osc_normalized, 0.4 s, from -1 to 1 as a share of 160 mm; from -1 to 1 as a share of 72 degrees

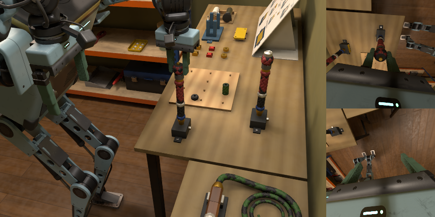R 382 -387 368, 0 0 -100, 0 -100 0, 110. L 523 -68 244, 0 0 -100, -98 18 0, 33. Base. Camera 750 -844 741, -27 74 -62, 95 29 -7

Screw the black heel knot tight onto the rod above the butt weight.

[0.000, 0.000, 0.000, 0.000, 0.000, 0.000, -1.00, 0.000, 0.000, -0.002, 0.005, -0.003, -0.657, 1.00, 0.000, 0.000, 0.000]
